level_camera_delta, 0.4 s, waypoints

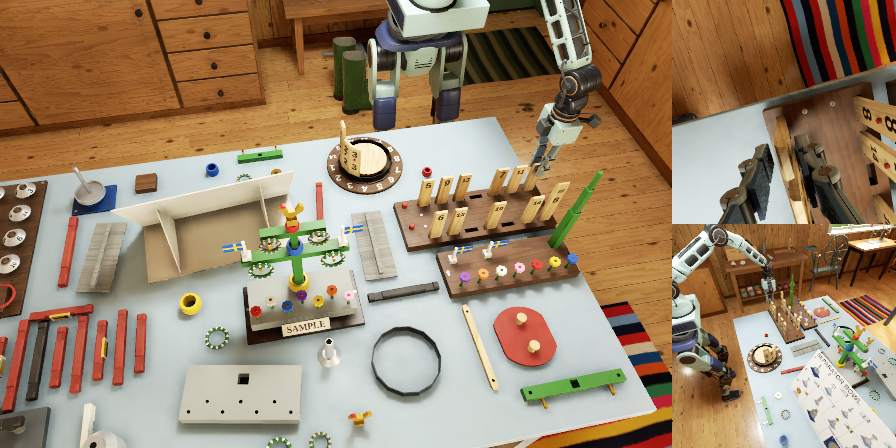R 565 1006 924, 0 100 -1, 18 -1 -98, 26. Base. Camera 1108, 0 81 58, 100 0 0

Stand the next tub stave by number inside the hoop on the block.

R500500500500500500474 B500500500
